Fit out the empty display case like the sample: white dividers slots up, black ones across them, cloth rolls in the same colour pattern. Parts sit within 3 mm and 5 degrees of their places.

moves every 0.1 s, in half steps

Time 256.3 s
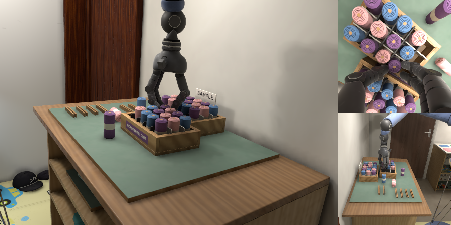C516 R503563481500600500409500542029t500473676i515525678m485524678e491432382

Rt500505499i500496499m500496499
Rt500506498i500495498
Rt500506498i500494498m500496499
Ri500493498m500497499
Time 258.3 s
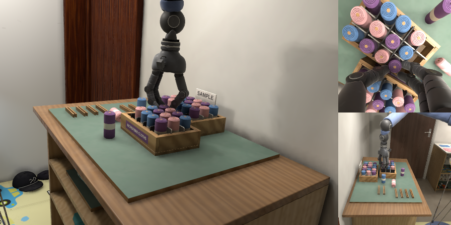C516 R502563481500600500409500542023t500476676i515525678m485518676e491432383

Rt500501500i500499500
Rt500498500i500501500m500502500
Rt500497500i500503500m500503500
Rt500496500i500504500m500505500
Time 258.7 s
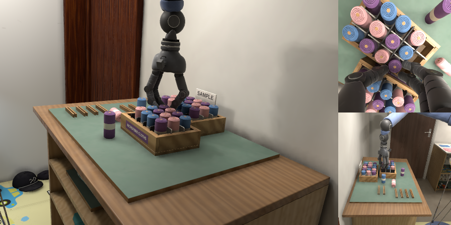C516 R502563481500600500409500542028t500473676i515527678m485520676e491432383

Rt500493500i500507500m500510501
Ri500504500m500510501
Rm500508501
Rt500498500m500505501
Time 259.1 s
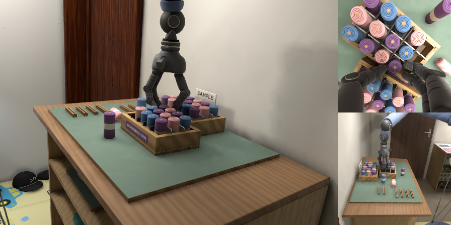C516 R502563481500600500409500542041t500467676i515532678m485530677e491432383

Rm500503501
hold
hold
R498478501t500499500i500501500m500502500e495476503
R495454503497496500500e492458506
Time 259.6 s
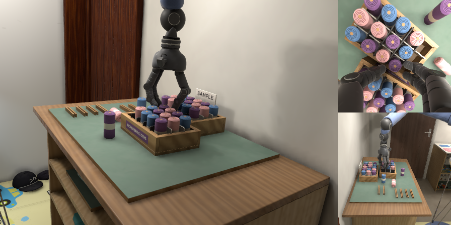C516 R502560481500600500409500542044t500466676i515532678m485533678e491430383

R482438513490484503500
R465438523482470506500i500501500
R443466538477460506500
R424504549473452507500
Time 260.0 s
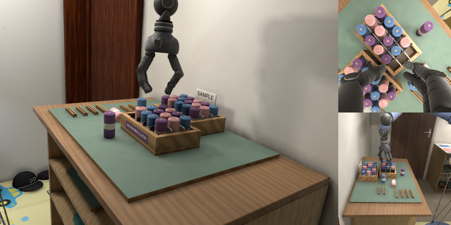C516 R493550487498599487402500518045t500466676i515533678m485533678e488420396

R418522551471450504500
R422524548471452501500e467484658
R420522547472452498500
R422522546472454495500
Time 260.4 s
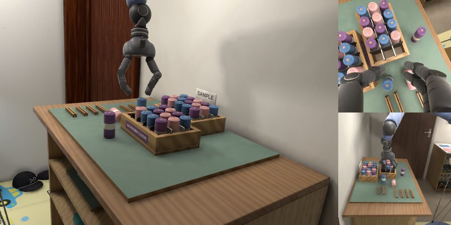C516 R475555497507594466402500480045t500466676i515533678m485533678e482417430

R419524545475456493500
R418526546478460493500
R425534543483468493500e431502628
R443546533489480495500e432496608
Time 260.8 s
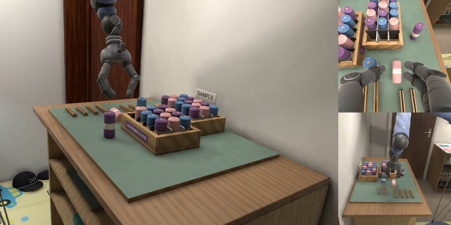C516 R459562506523587456411500454045t500466676i515533678m485534678e468419462

R463550521493490497500e459508566
R484542509e486520529
R497528500
hold
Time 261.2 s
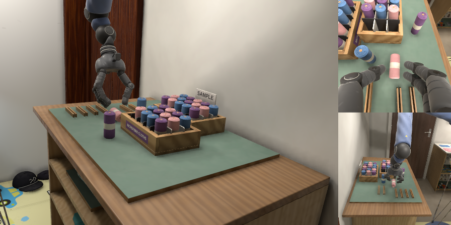C516 R456570508524586455412499452045t500466676i515533678m485534678e462422472

hold
hold
hold
hold
hold
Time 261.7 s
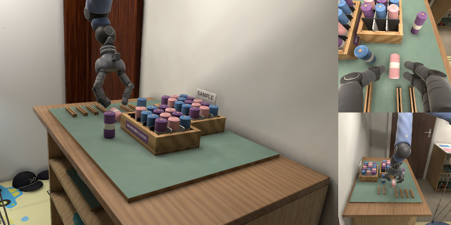C516 R456570508524586455412500452045t500466676i515533678m485534678e463422472

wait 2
R499502498
hold
R499502498
hold
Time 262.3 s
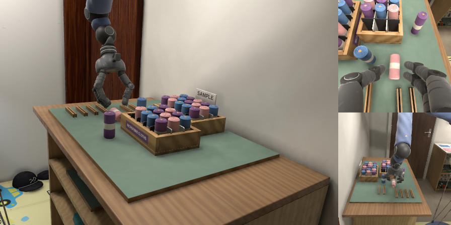C516 R456570508524586455412500452045t500466676i515533678m485534678e463423471

hold
R497512502502498499500
R497524502
R496528501
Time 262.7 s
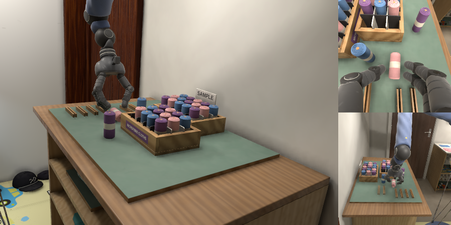C516 R456573508525586456413500451045t500466676i515533678m485534678e463424472

R497528502
R498526501
R499522498
R499512498
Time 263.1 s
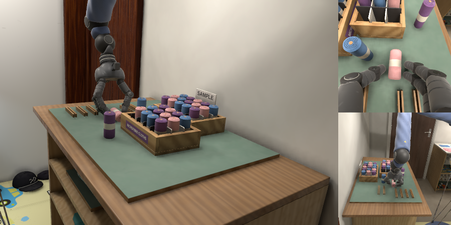C516 R456578508525586456413500451045t500466676i515533678m485534678e463429473

hold
hold
Rt500504501i500495500m500495500
hold
Rt500504500i500495500
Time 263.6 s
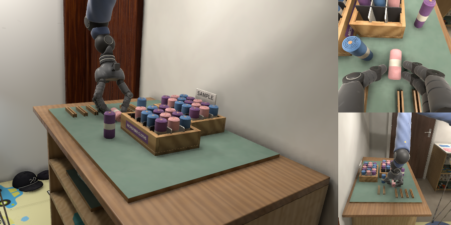C516 R456578508525586456413500451038t500469677i515529678m485530678e463429473

Rt500505500i500495500m500495500
Rt500506500i500495500m500495500
Ri500495500
Rt500502500i500495500m500495500
